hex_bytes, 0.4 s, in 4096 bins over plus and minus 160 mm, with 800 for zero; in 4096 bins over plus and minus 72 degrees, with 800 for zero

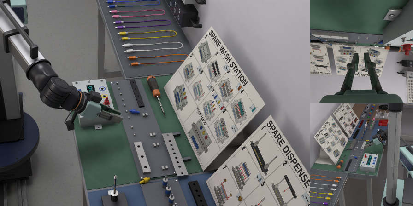R -33 1045 1104, 79 56 22, -33 9 94, 16. Base. Camera 1137, 6 66 75, 100 -9 0

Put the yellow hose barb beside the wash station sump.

8E13B3926783A70776D5B800800800
